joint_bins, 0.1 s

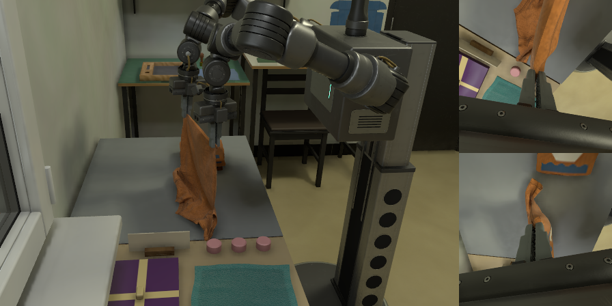R joints 116 10 -114 93 -69 20 65, 552 -97 266, 7 -1 -100, -95 -29 -6, 3. L joints 117 20 -111 112 -70 19 -69, 479 143 267, 1 0 -100, -94 -34 -1, 4. Torso joints 731. Base. Camera 584 1256 770, -12 -89 -43, -99 12 3

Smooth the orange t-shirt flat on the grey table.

133 124 124 119 128 133 113 0 137 125 125 129 133 135 142 14 129 128 128 128
